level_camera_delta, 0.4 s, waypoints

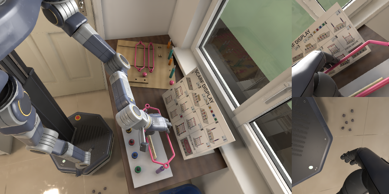R -328 1192 177, -80 58 18, 47 78 -42, 96, tips 15 -12 123, 21 106 124, 4 106 125, -13 107 122, -28 104 102. L 130 706 241, 6 100 0, -96 5 -26, 96, tips 16 11 123, 21 -105 125, 3 -103 126, -13 -103 121, -27 -98 106. Base. Camera 1656, 10 85 52, 99 -12 0

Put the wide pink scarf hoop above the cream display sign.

R500500500500500500500t500500500 L500515499500500500488t498487503i501504501m500505501r500503501l500498499 B500500500
